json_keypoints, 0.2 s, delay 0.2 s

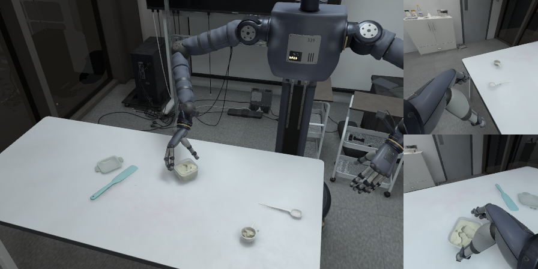R 508 -394 57, 40 47 -79, 76 -65 0, 96, tips 15 -12 123, 21 106 124, 4 106 126, -13 106 122, -28 105 102. L 540 231 172, -7 -58 -81, -99 10 2, 96, tips 15 13 123, 21 -105 124, 4 -106 126, -13 -107 122, -28 -103 103. Camera 1486 27 964, -76 -27 -59, -30 95 -4
{"right": {"points": [459.9, -450.3, 151.1, 464.4, -356.1, 56.8, 552.3, -431.8, 56.7], "thumb": [15.2, -12.0, 123.0], "index": [21.0, 105.8, 124.2], "middle": [3.9, 105.9, 125.6], "ring": [-12.8, 106.4, 121.7], "little": [-28.3, 104.6, 102.1]}, "left": {"points": [548.6, 301.0, 269.4, 482.1, 237.0, 173.3, 597.5, 225.4, 171.1], "thumb": [14.8, 12.5, 122.7], "index": [21.3, -105.4, 124.3], "middle": [4.0, -105.9, 125.6], "ring": [-12.6, -106.7, 121.5], "little": [-27.9, -103.2, 102.9]}}

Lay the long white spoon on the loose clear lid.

{"right": {"points": [451.4, -460.6, 199.9, 455.7, -366.5, 105.6, 543.7, -442.0, 105.5], "thumb": [14.9, -11.5, 123.5], "index": [20.9, 106.0, 124.2], "middle": [4.0, 105.9, 125.4], "ring": [-12.7, 106.6, 121.7], "little": [-28.1, 104.7, 102.3]}, "left": {"points": [548.5, 301.1, 269.5, 482.0, 237.1, 173.3, 597.4, 225.5, 171.2], "thumb": [14.8, 12.9, 123.5], "index": [21.3, -105.1, 124.6], "middle": [4.0, -106.1, 125.6], "ring": [-12.5, -106.4, 121.7], "little": [-28.4, -104.3, 102.0]}}
